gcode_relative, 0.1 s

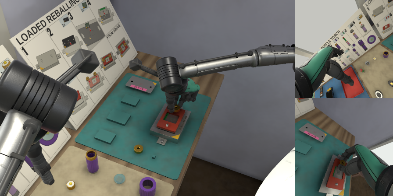R 447 -434 871, 1 0 -100, -3 -100 0, 16, tips 18 31 124, 24 60 125, 7 63 125, -10 43 56, -22 42 51. L 522 26 1103, 0 0 -100, -100 0 0, 96, tips 15 12 123, 21 -106 124, 4 -106 125, -13 -107 122, -28 -104 102. Base. Camera 219 187 1508, 34 -65 -68, -87 -48 3

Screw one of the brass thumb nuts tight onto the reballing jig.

T1 G91 G1 X0.0 Y0.0 Z0.0 A0.0 B0.0 C0.0 S0.6
T1 M100 (thumb) -1.2 -0.2 0.0
